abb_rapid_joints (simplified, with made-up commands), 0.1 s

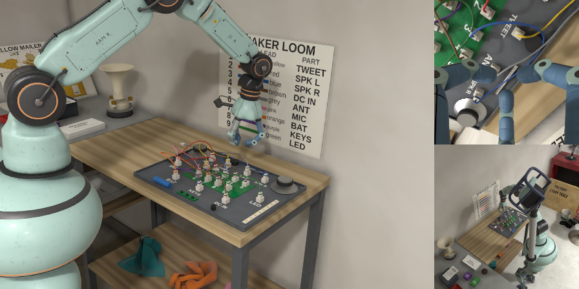R joints 19 44 82 8 55 -27, 526 -164 103, -8 11 -99, 100 5 -7, 26, tips 0 -21 133, 18 11 133, -18 10 133. Torso joints 306. Base. Camera -412 -900 603, 69 61 -39, 67 -74 2
MoveAbsJ [19.0,43.7,82.2,7.7,55.5,-26.6], v10, fine, tool0;
g_MoveTo 25.7;
Set_thumb [0.0,-20.7,132.8];
Set_index [18.2,10.6,133.0];
Set_middle [-18.0,10.3,132.9];
Set_torso [305.8];
Set_base [0.0,0.0,0.0];

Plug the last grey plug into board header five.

MoveAbsJ [14.8,42.0,84.1,4.7,54.7,-37.2], v200, fine, tool0;
g_MoveTo 25.9;
Set_thumb [0.0,-21.0,133.0];
Set_index [18.3,10.0,132.9];
Set_middle [-17.8,10.5,132.3];
Set_base [0.0,0.1,0.0];
